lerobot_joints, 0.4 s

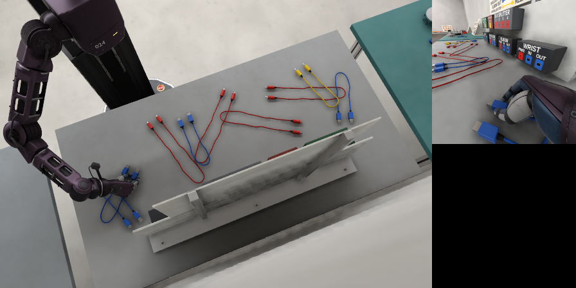R joints 24 54 -37 78 111 -53 -23, 462 -237 861, -25 58 -78, 92 39 0, 3, tips 14 27 104, 13 50 105, 5 36 60, -8 34 53, -18 33 48. Torso joints 724. Base. Camera 866 -161 2058, -24 19 -95, 67 74 -2
{"j1.pos": 24.0, "j2.pos": 54.4, "j3.pos": -36.9, "j4.pos": 77.7, "j5.pos": 111.2, "j6.pos": -53.2, "j7.pos": -23.4, "grip.pos": 4, "thumb_x.pos": 14.0, "thumb_y.pos": 27.1, "thumb_z.pos": 104.3, "index_x.pos": 13.5, "index_y.pos": 49.6, "index_z.pos": 105.1, "middle_x.pos": 5.4, "middle_y.pos": 36.3, "middle_z.pos": 59.8, "ring_x.pos": -8.3, "ring_y.pos": 33.9, "ring_z.pos": 52.9, "little_x.pos": -17.9, "little_y.pos": 33.0, "little_z.pos": 48.0, "t1.pos": 723.5, "forward.pos": 0.0, "left.pos": 0.0, "turn_left.pos": 0.0}

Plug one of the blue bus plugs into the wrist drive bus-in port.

{"j1.pos": 24.3, "j2.pos": 55.5, "j3.pos": -36.7, "j4.pos": 79.3, "j5.pos": 111.1, "j6.pos": -53.4, "j7.pos": -21.8, "grip.pos": 0, "thumb_x.pos": 15.9, "thumb_y.pos": 53.1, "thumb_z.pos": 92.3, "index_x.pos": 18.1, "index_y.pos": 25.6, "index_z.pos": 93.1, "middle_x.pos": 5.4, "middle_y.pos": 36.4, "middle_z.pos": 55.2, "ring_x.pos": -8.2, "ring_y.pos": 34.0, "ring_z.pos": 49.8, "little_x.pos": -17.5, "little_y.pos": 33.2, "little_z.pos": 45.6, "t1.pos": 723.6, "forward.pos": 0.0, "left.pos": -0.1, "turn_left.pos": 0.0}
